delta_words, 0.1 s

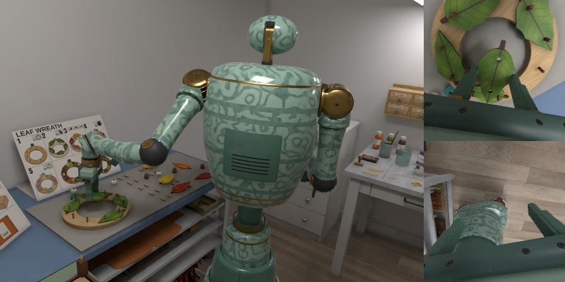R 467 741 1420, 0 100 0, 97 0 -26, 110. L -421 644 1135, -2 100 -3, -1 -3 -100, 54. Base. Camera 1530, 2 33 94, 100 -6 0

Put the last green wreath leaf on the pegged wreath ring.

R right 0 L left 10 down 3 near 54 cw 12 close 10 B500500500
